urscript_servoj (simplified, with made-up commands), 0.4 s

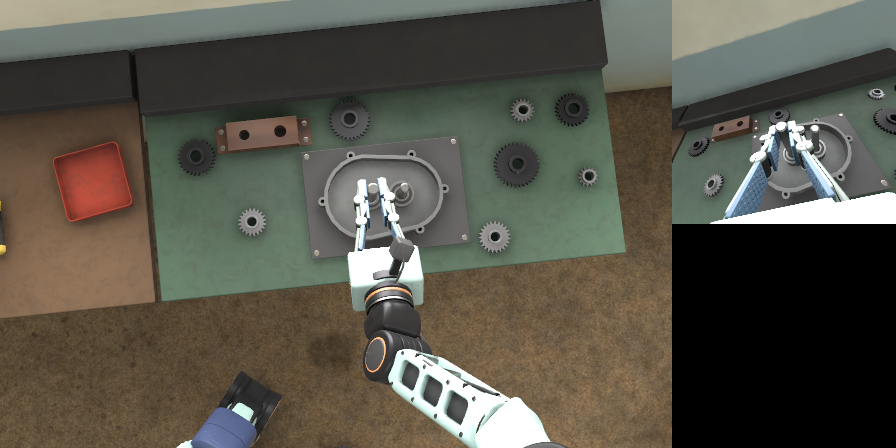R joints 32 64 31 130 -32 -42 145, 518 153 118, 61 54 -57, 66 -75 0, 16. Torso joints 407. Camera 370 102 1427, 6 5 -100, 58 -82 -1
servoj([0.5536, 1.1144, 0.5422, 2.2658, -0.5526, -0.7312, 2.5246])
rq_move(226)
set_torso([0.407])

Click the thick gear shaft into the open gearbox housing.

servoj([0.5427, 1.1906, 0.5191, 2.2252, -0.5682, -0.7561, 2.4971])
rq_move(254)
